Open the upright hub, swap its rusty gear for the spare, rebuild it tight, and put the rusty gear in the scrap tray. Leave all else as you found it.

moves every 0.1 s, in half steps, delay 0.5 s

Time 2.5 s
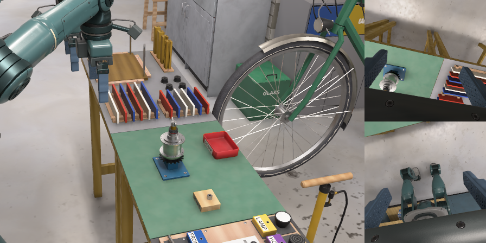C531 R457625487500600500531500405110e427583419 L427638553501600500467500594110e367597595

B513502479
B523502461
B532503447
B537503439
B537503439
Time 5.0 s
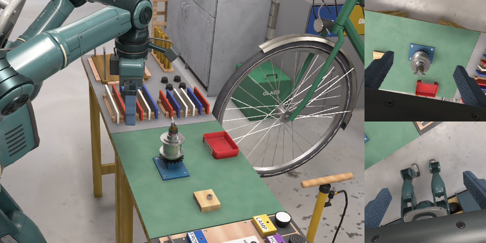C531 R477625465500600500503500400110e430584409 L474643538500600500470500595092e424598594

L532528511500464500500
L531530509500462500493
L531530509500462500500
L531528509500462497494e520516498
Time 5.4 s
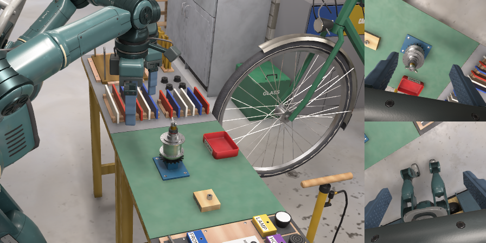C531 R477625465500600500503500400110e430584409 L481649540500600500444500583079e426598592

L531528509500462497500
L531528509500462500493
L531528509500464500500
L532528508500464500493e523524498
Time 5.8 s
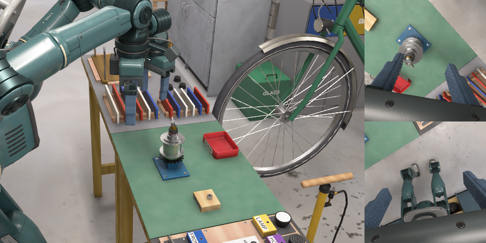C531 R478625465500600500503500400110e430584409 L488656542500600500422499563065e430600590

L531530509500462500500e524528499
L529532511500462500500
L522532506499472499500
L515528505500482497500
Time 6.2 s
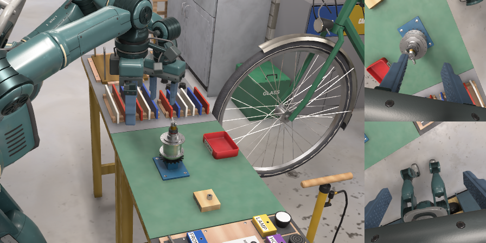C531 R477625465500600500503500400110e430584409 L495662545500600500407500538051e434603589

L508516503501492499500
L503506500500498500497
hold
hold
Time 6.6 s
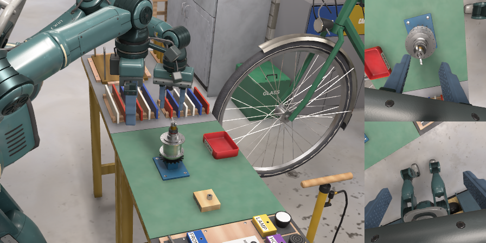C531 R478625465500600500503500400110e430584409 L501669547500600500401500511044e439607587

hold
hold
L500510503
L500524508e502524517
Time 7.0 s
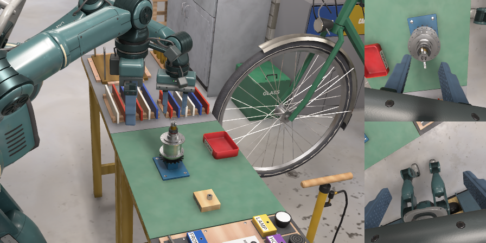C531 R478625465500600500503500400110e430584409 L503672547500600500400500505041e440609587

L500538511499500499500
L501544510
L500540506
L499530501
L500516500
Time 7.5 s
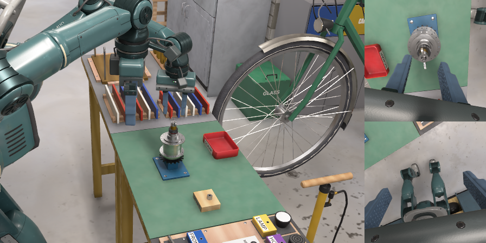C531 R477625465500600500503500400110e430584409 L503673547500600500400500505041e440609587

hold
hold
L500500500500500500467
hold
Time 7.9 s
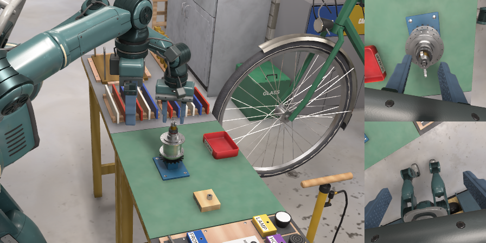C531 R478625465500600500503500400110e430584409 L503682549501600499400501505041e441615591

hold
hold
hold
hold
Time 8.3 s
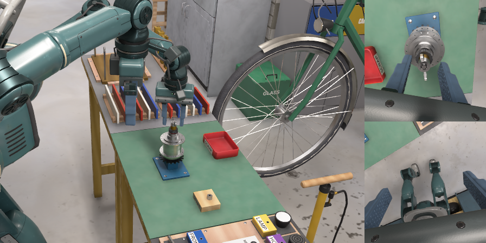C531 R478625465500600500503500400110e430584409 L503683549501600499400501505040e441615591

hold
hold
L497498500500454500500
L497498500499408501500e500500500
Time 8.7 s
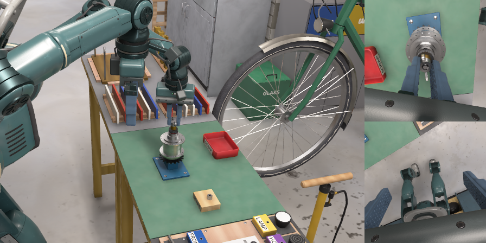C531 R478625465500600500503500400110e430584409 L504683549501600499400501505016e442615591

L497498500499390501500
L497498500499388501500
L497498500499388501500e500504503
L497498500499390501500
L497498500499388501500e499502501
L497498500499396501526
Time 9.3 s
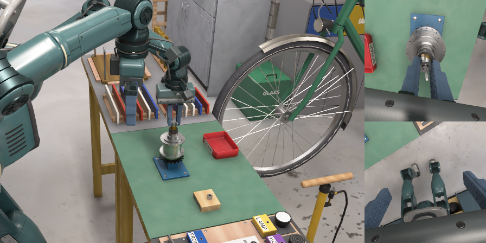C531 R478625465500600500503500400110e430584409 L504683549501600500404501473016e441615590

L497498500499434501500
hold
L500500500500496500500
hold
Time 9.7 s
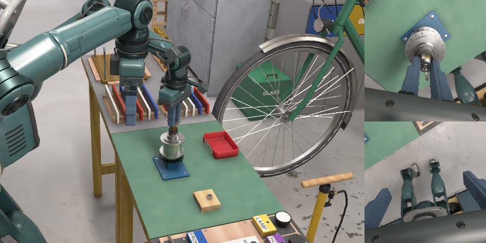C531 R478625465500600500503500400110e430584409 L504683549501600500455500411016e441615590

hold
hold
L501496507
L504490513500502500500
